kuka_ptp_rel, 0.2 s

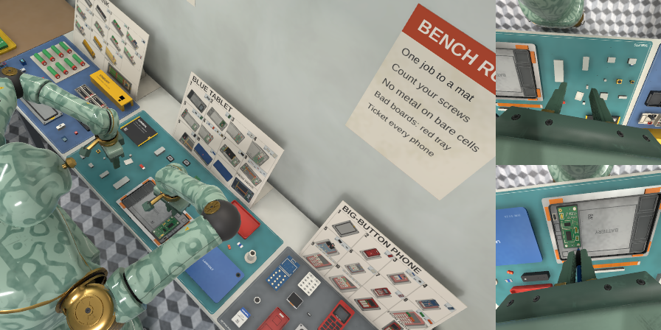R joints 117 13 -129 106 116 -62 94, 432 -60 71, 1 0 -100, -12 99 0, 11. L joints 84 52 -89 122 110 -104 93, 406 211 84, 0 0 -100, 18 98 0, 43. Torso joints 295. Base. Camera 57 -499 1282, 48 27 -84, 68 -72 15

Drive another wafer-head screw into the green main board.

R: PTP_REL {A1 0.11, A2 -0.10, A3 -0.28, A4 -0.22, A5 0.59, A6 0.17, A7 21.98}
R: GRIP(0.0)
L: PTP_REL {A1 -0.08, A2 0.05, A3 0.01, A4 -0.01, A5 -0.08, A6 0.06, A7 -0.08}
